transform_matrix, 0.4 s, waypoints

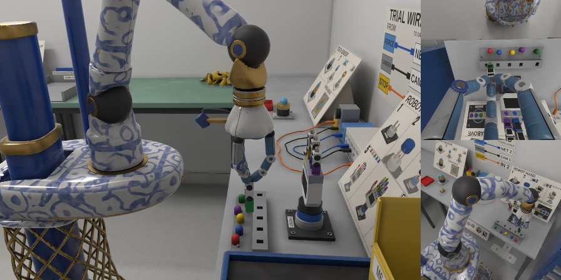R 407 -235 970, 1 0 -100, 57 82 1, 7, tips 0 -10 147, 13 6 147, -8 5 147. Base. Camera 378 -903 1311, -7 93 -37, 100 6 -4
matrix: -0.822 0.570 0.011 0.407 0.570 0.822 0.004 -0.235 -0.007 0.010 -1.000 0.970; gripper: 0.007; thumb: 0.000 -0.010 0.147; index: 0.013 0.006 0.147; middle: -0.008 0.005 0.147
base: 0.000 0.000 0.000

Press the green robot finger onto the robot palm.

matrix: -0.835 0.551 0.002 0.462 0.551 0.835 0.000 -0.189 -0.002 0.001 -1.000 1.028; gripper: 0.000; thumb: 0.000 0.003 0.140; index: -0.005 -0.003 0.136; middle: 0.008 -0.004 0.136
